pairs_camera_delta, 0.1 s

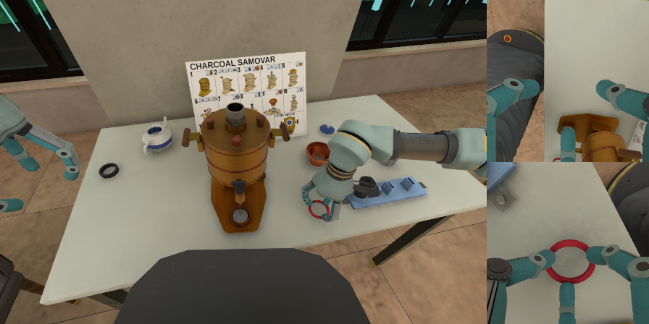R 217 122 606, 0 67 74, -79 45 -41, 40, tips 0 -24 146, 26 15 146, -26 14 147. L -313 26 332, 0 67 74, -73 -51 46, 68, tips 0 42 146, 36 -21 146, -36 -21 147. Base. Camera 572, 0 -67 -74

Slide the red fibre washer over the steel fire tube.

R: position x=-11 y=-40 z=-38 grip=-15 thumb thumb_x=+0 thumb_y=+9 thumb_z=-3 index index_x=-12 index_y=-7 index_z=-5 middle middle_x=+13 middle_y=-6 middle_z=-5 | L: position x=+0 y=+0 z=+0 grip=+1 thumb thumb_x=+0 thumb_y=+0 thumb_z=+0 index index_x=+0 index_y=+0 index_z=+0 middle middle_x=-1 middle_y=+0 middle_z=+0 | base forward=+0 left=+0 turn_left=+0.0
